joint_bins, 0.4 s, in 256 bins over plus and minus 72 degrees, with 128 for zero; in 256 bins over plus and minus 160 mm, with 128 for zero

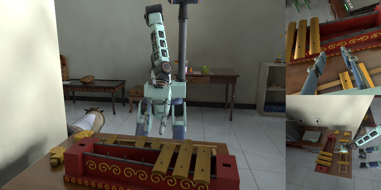R joints 5 36 14 111 55 -17 129, 678 38 872, 68 -6 -73, -8 -100 1, 48. Torso joints 300. Base. Camera 1478 143 1202, -96 -18 -23, -18 98 -1

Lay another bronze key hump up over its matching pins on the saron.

163 129 152 154 85 112 151 88 129 128 128 128
